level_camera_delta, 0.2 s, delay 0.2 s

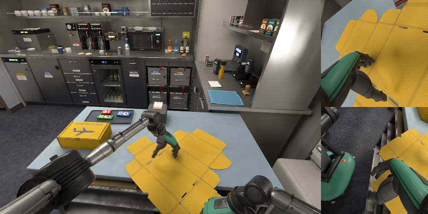R 168 587 194, 12 96 -26, -91 21 36, 40, tips 15 19 124, 24 74 125, 7 74 126, -10 41 66, -22 39 59. L 16 563 487, -24 97 -6, -94 -25 -24, 90, tips 15 5 124, 21 -100 126, 4 -99 125, -12 -100 122, -28 -97 105. Base. Head 13 30. Camera 594, 0 52 85, 100 1 0

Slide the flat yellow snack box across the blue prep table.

R594499544500500500499t500500500m500500500r500500500l501500500 L499502500500500501501t500500500i500500500m500499500r500499500l500500500
